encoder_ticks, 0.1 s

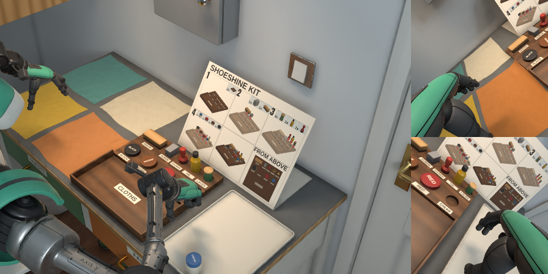R joints 69 76 -72 129 49 -60 52, 461 -224 99, 1 0 -100, 99 16 1, 62, tips 15 9 124, 24 86 125, 7 85 125, -10 40 66, -21 39 60. L joints 13 39 24 142 49 -112 19, 379 316 212, 0 0 -100, -100 0 0, 96, tips 15 12 123, 21 -106 124, 4 -106 125, -13 -107 122, -28 -104 102. Torso joints 242. Base. Camera -139 -981 1172, 51 57 -65, 74 -67 1
2827,2913,1224,3518,2609,1361,2643,62,15,9,124,24,86,125,7,85,125,-10,40,66,-21,39,60,2194,2490,2318,3669,2604,779,2267,96,15,12,123,21,-106,124,4,-106,125,-13,-107,122,-28,-104,102,242,0,0,2048

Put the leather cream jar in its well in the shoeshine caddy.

2810,3022,1230,3543,2659,1438,2577,62,15,8,124,24,86,125,7,85,125,-10,41,66,-21,39,60,2194,2490,2318,3669,2603,779,2267,96,15,12,123,21,-106,124,4,-106,125,-13,-107,122,-28,-104,102,242,0,0,2048
